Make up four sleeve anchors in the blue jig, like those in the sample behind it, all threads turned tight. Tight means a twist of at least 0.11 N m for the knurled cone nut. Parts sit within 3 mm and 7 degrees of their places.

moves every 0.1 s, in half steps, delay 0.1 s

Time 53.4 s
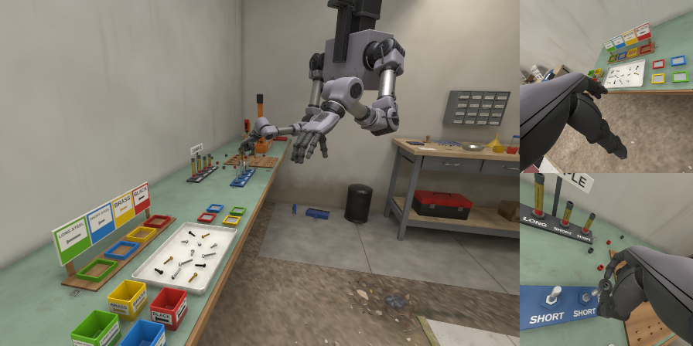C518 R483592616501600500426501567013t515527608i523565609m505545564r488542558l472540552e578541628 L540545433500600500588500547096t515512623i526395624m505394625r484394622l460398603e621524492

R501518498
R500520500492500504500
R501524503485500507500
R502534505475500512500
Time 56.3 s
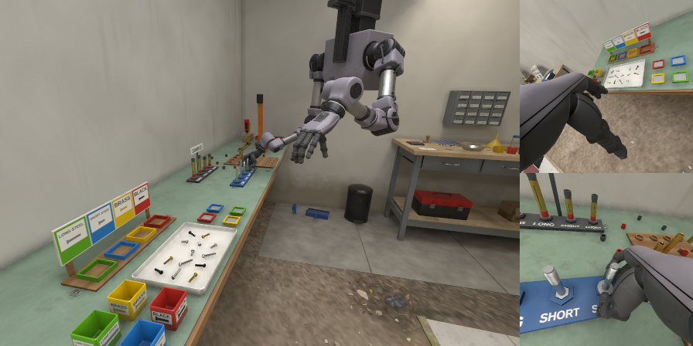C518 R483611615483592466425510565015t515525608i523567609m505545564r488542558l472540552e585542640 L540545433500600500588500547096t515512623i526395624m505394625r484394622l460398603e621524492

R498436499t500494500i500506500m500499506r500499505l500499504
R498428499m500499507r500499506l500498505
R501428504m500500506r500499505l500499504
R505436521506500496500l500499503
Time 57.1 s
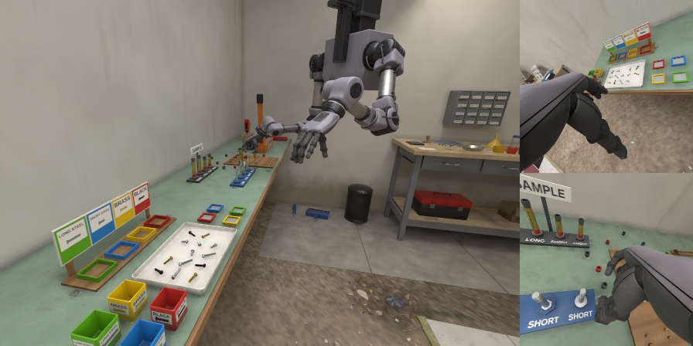C518 R486591628487596475425507566024t515519608i523573609m505543574r489540566l473538559e589542647 L540545433500600500588500547096t515512623i526395624m505394625r484394622l460398603e621524492

R528540609520500490500
R529540607520498490500
R530542603520498490500
R522546584518500491500
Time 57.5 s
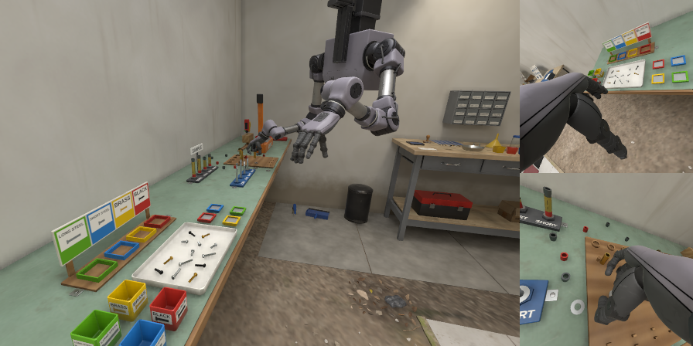C518 R493599652495599490425503566024t515519608i523573609m505543574r489540566l473538559e591539665 L540545433500600500588500547096t515512623i526395624m505394625r484394622l460398603e621524492

R515550556513502492500
R509544530510500495500
R505532510507500498500
R502518501
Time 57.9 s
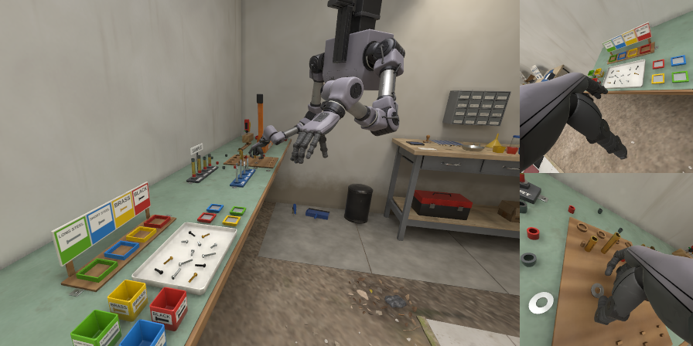C518 R496609663500600499425501566024t515519608i523573609m505543574r489540566l473538559e591537670 L540545433500600500588500547096t515512623i526395624m505394625r484394622l460398603e621524492

R498510499
hold
hold
hold
R500510500501500498500
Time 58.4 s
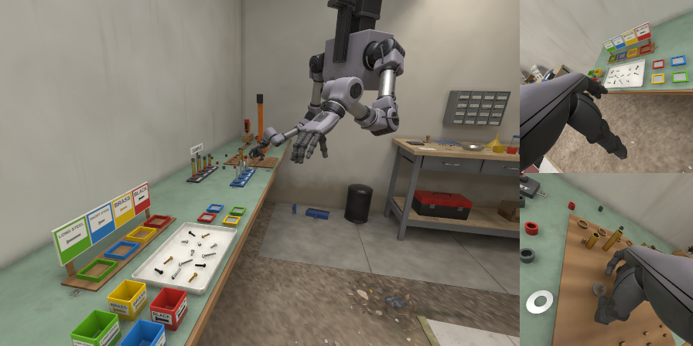C518 R496611663500600500425500567024t515519608i523573609m505543574r489540566l473538559e590537669 L540545433500600500588500547096t515512623i526395624m505394625r484394622l460398603e621524492

R498522499
R498528499
R498526499
R500514500
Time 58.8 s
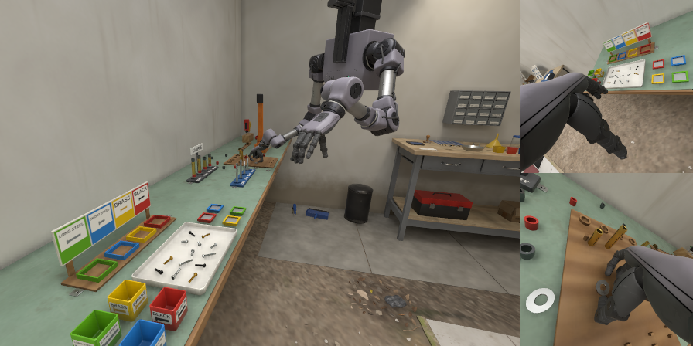C518 R496615663501600500425501567024t515519608i523573609m505543574r489540566l473538559e589538667 L540545433500600500588500547096t515512623i526395624m505394625r484394622l460398603e621524492

hold
R502504501i500501501
hold
Rt501503500i500499501
Rt501506501i500496501
Rt500509501i499492501
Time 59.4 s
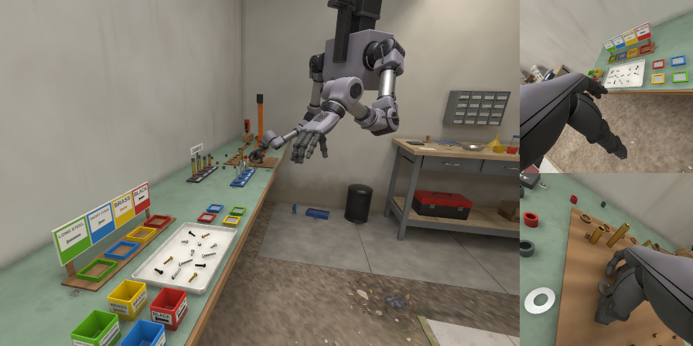C518 R496616663500600500425500567024t515519608i523572609m505543574r489540566l473538559e588538666 L540545433500600500588500547096t515512623i526395624m505394625r484394622l460398603e621524492

Rt500511500i499490500
Rt500500499i500499500
Rt501501499i500499499m500500497r500500497l500500498
hold
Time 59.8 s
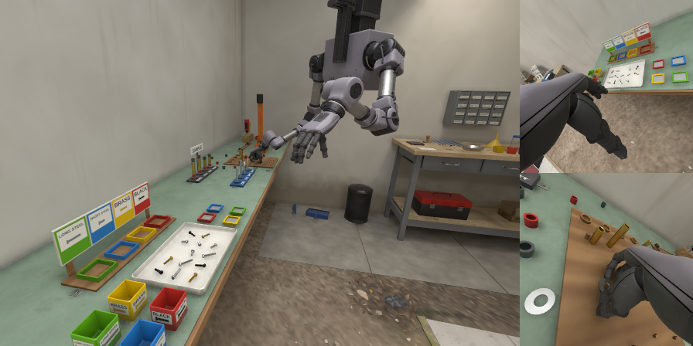C518 R495616663500600500425500567013t515527609i523566610m505543574r489540566l473538559e588538666 L540545433500600500588500547096t515512623i526395624m505394625r484394622l460398603e621524492

Rt500502500i500498500m500500497r500500497l500500497
R503500499t500503500i500497500m500500497r500500497
R503496499m500500497l500500498
R503490499t500503499i499496499m500500497r500500497l500500498
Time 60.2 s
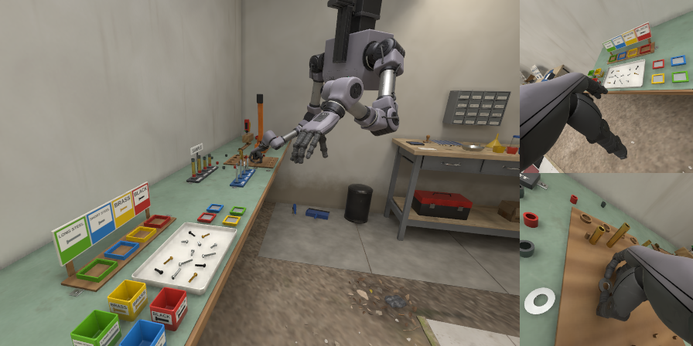C518 R496616663500600500425500567013t516527608i523566609m505543570r489540562l473538556e588538666 L540545433500600500588500547096t515512623i526395624m505394625r484394622l460398603e621524492

R500478500500496500500t500504499m500500497r500501497l500500498
R499468497500492500500i500496499m500500497l500501498
R494452485502480501500m500501498
R491440465500464500500t501504499r500501499l500501499
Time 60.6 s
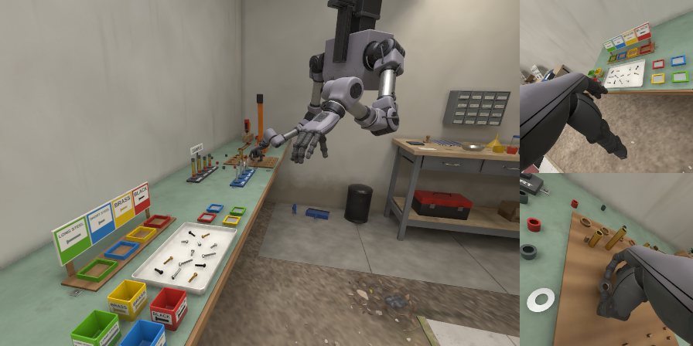C518 R496612663500600500424500564012t515527608i523565609m505544566r488541558l473538554e590538668 L540545433500600500588500547096t515512623i526395624m505394625r484394622l460398603e621524492

R482444430500450500500i500495498m500501499l500501499
R474454398500442500500
R470460380498436499500
R467462381498436499500
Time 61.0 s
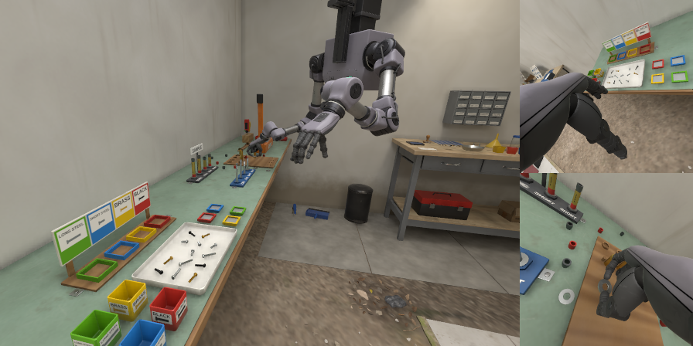C518 R492600649500600501406500535012t515527609i522564610m505545564r488542557l472539552e591538667 L540545433500600500588500547096t515512623i526395624m505394625r484394622l460398603e621524492

R468462385500436500500
R468460379500434500500
R468460379498434499500
R468462383498436499500
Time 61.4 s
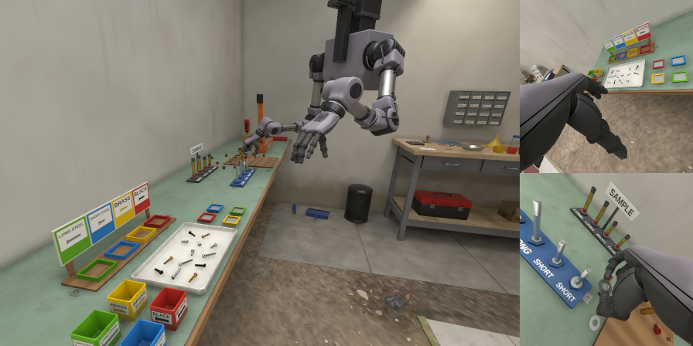C518 R485592623500600501401500488012t515527609i522564610m505545564r488542557l472539552e586541653 L540545433500600500588500547096t515512623i526395624m505394625r484394622l460398603e621524492

R473476395498440499500
R479494414498450499500
R487514447498464499500
R493524477500478500500
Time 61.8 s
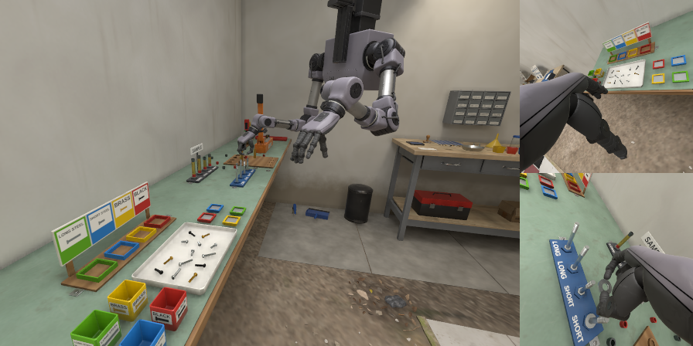C518 R479587601500600500415500447012t515527609i522564610m505545564r488542557l472539552e576541640 L540545433500600500588500547096t515512623i526395624m505394625r484394622l460398603e621524492

R499522496500488500500
R501512503
R501506503
hold
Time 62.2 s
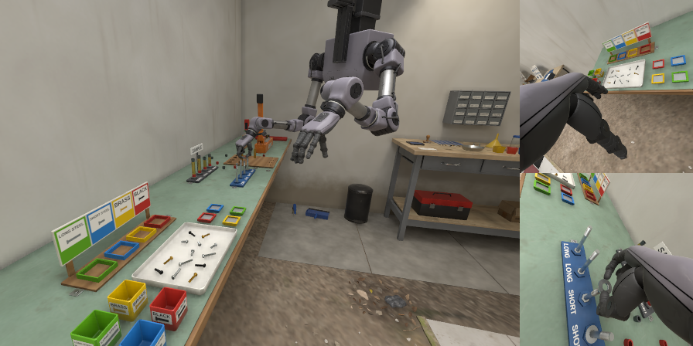C518 R478591597500600500422500438012t515527609i522564610m505545564r488542557l472539552e573541639 L540545433500600500588500547096t515512623i526395624m505394625r484394622l460398603e621524492

hold
hold
R500506500502500501500
R501512498504500501500
R499514497505500504500
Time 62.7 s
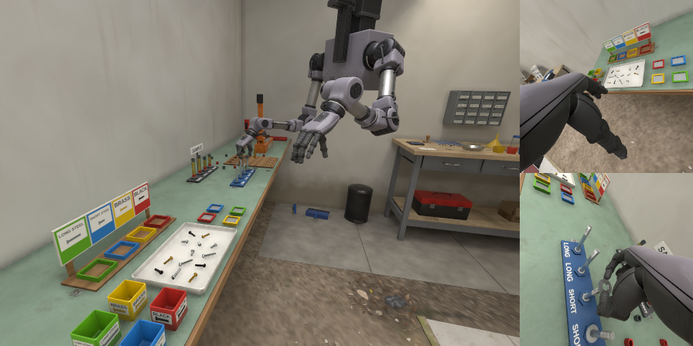C518 R479591598500600501422500438012t515527609i522564610m505545564r488542557l472539552e573541639 L540545433500600500588500547096t515512623i526395624m505394625r484394622l460398603e621524492

R501514498506500502500
R500518500499500496500
R497522501491500489500
R497532503482500479500
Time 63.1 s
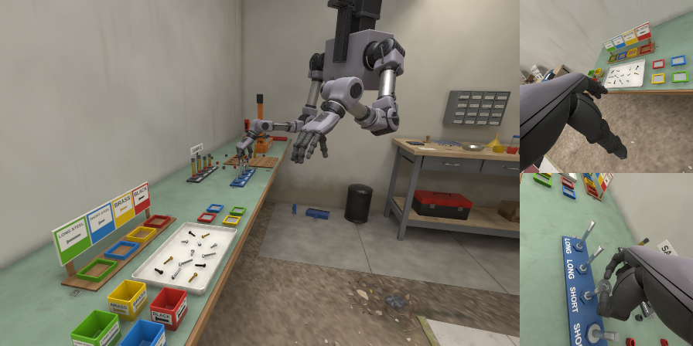C518 R479594597499600504422501438012t515527609i522564610m505545564r488542557l472539552e573541637 L540545433500600500588500547096t515512623i526395624m505394625r484394622l460398603e621524492

R497544503476500471500
R496554505473502467500
R494556504474502470500
R497548503485500482500
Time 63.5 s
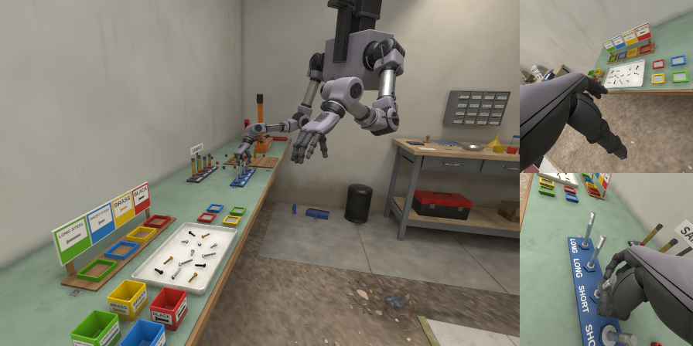C518 R479604597519597487422507438012t515527609i522564610m505545564r488542557l472539552e563539642 L540545433500600500588500547096t515512623i526395624m505394625r484394622l460398603e621524492

R500534500496500494500
R503524499
R500514500
hold
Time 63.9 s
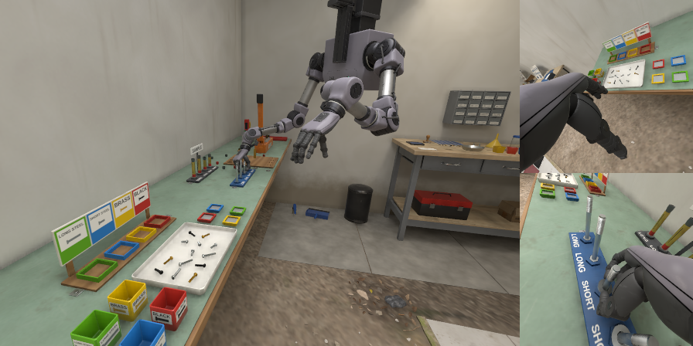C518 R479612597527594480423509437012t515527609i522564610m505545564r488542557l472539552e557537642 L540545433500600500588500547096t515512623i526395624m505394625r484394622l460398603e621524492

R500502500
hold
hold
R500498500i500497499
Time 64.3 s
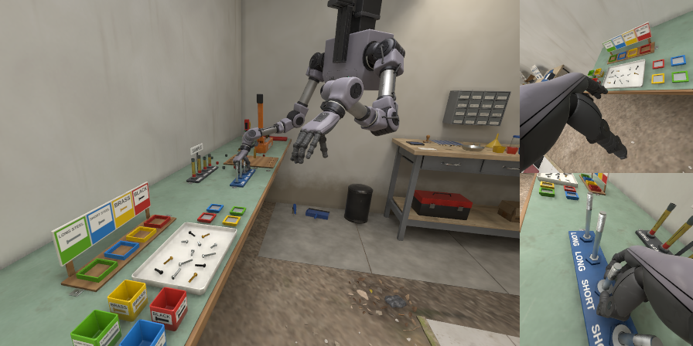C518 R479613597527594481423509437012t515527609i522564610m505545564r488542557l472539552e556537641 L540545433500600500588500547096t515512623i526395624m505394625r484394622l460398603e621524492

Rt500501500i500499500
R500498500t500499500i500501500
R500494500
R500484500t500498500i500501500
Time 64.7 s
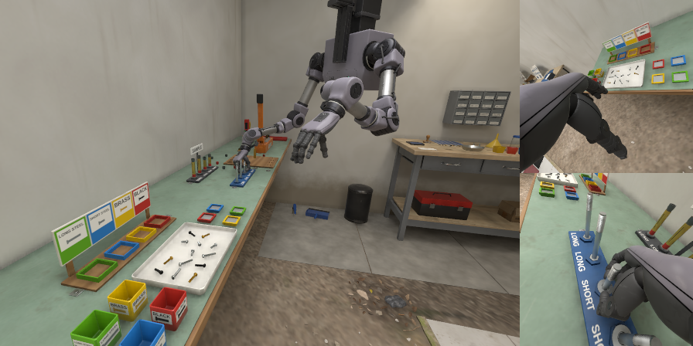C518 R479613597527594481423509437013t515527609i522565610m505545564r488542557l472539552e557537642 L540545433500600500588500547096t515512623i526395624m505394625r484394622l460398603e621524492

R500472500t500496500i500505500m500499504r500499503l500499503
R500452500t500493500i501508500m500499507r500499505l500499504
R500434500m500499507r500498506l500499505
R499428502m500500505r500499505l500499504
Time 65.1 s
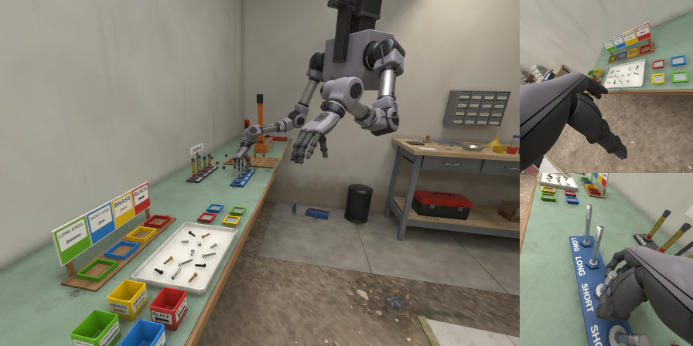C518 R479606597527594481423509437019t515523609i523570610m505544568r488541560l473538555e559537643 L540545433500600500588500547096t515512623i526395624m505394625r484394622l460398603e621524492

R502428505500504500500m500500503
R510440527504518506500m500500502r500500502l500500502
R524456555508534509500l500500501
R537488583511544510500
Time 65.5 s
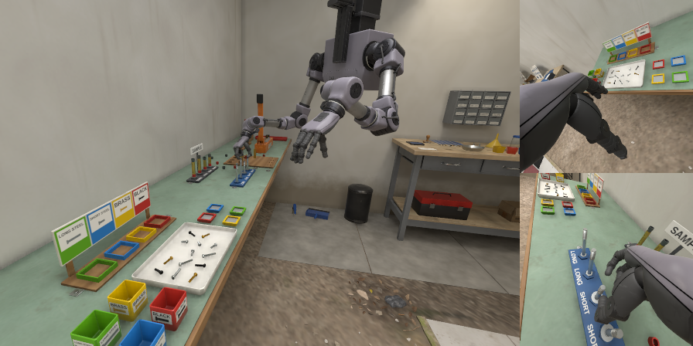C518 R479591599524595481419508442024t515519609i523573610m505543574r489540565l473538559e564539649 L540545433500600500588500547096t515512623i526395624m505394625r484394622l460398603e621524492

R541516601515548512500
R544532610515550512500
R543538608518550510500
R540548598518548508500
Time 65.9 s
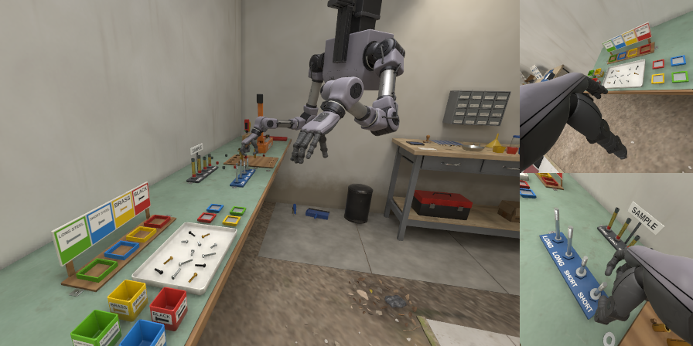C518 R487592620510598484404505474024t515519609i523573610m505543574r489540566l473538559e582539662 L540545433500600500588500547096t515512623i526395624m505394625r484394622l460398603e621524492

R533558581517546506500
R525568557515540505500
R515572535516534503500
R508560513512524502500
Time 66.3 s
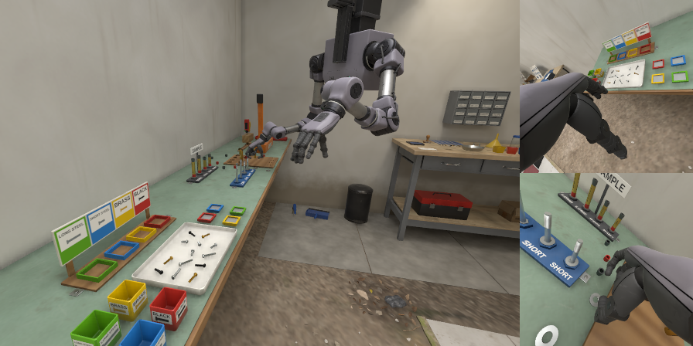C518 R494603638501600494400502507024t515519609i523573610m505543574r489540566l473538559e593538665 L540545433500600500588500547096t515512623i526395624m505394625r484394622l460398603e621524492

R501540503506514500500
R501522503
R500510500502502501500
hold
